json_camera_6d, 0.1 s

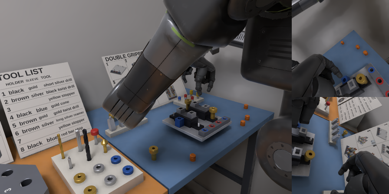R 202 -78 950, 5 93 36, -97 12 -20, 21, tips 15 22 124, 15 73 125, 6 44 74, -10 40 66, -22 39 60. L 215 -25 776, 4 93 36, -78 26 -58, 23, tips 15 -21 125, 15 -74 126, 6 -43 74, -10 -40 66, -21 -39 60. Base. Camera 425, -4 -93 -36
{"right": {"position": [0.202, -0.078, 0.950], "rotation": [0.227, 0.336, -0.914, -0.973, 0.124, -0.195], "gripper": 0.021, "thumb": [0.015, 0.022, 0.124], "index": [0.015, 0.073, 0.125], "middle": [0.006, 0.044, 0.074], "ring": [-0.010, 0.040, 0.066], "little": [-0.022, 0.039, 0.060]}, "left": {"position": [0.215, -0.025, 0.776], "rotation": [0.630, 0.251, -0.735, -0.775, 0.257, -0.577], "gripper": 0.023, "thumb": [0.015, -0.021, 0.125], "index": [0.015, -0.074, 0.126], "middle": [0.006, -0.043, 0.074], "ring": [-0.010, -0.040, 0.066], "little": [-0.021, -0.039, 0.060]}, "base": [0.000, 0.000, 0.000]}

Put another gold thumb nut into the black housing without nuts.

{"right": {"position": [0.202, -0.078, 0.950], "rotation": [0.226, 0.336, -0.914, -0.973, 0.125, -0.195], "gripper": 0.021, "thumb": [0.015, 0.022, 0.124], "index": [0.015, 0.072, 0.125], "middle": [0.006, 0.044, 0.074], "ring": [-0.010, 0.040, 0.066], "little": [-0.021, 0.039, 0.060]}, "left": {"position": [0.153, -0.042, 0.786], "rotation": [0.756, 0.201, -0.622, -0.653, 0.295, -0.698], "gripper": 0.023, "thumb": [0.015, -0.020, 0.125], "index": [0.015, -0.073, 0.126], "middle": [0.006, -0.043, 0.074], "ring": [-0.010, -0.040, 0.066], "little": [-0.021, -0.039, 0.060]}, "base": [0.000, 0.000, 0.000]}
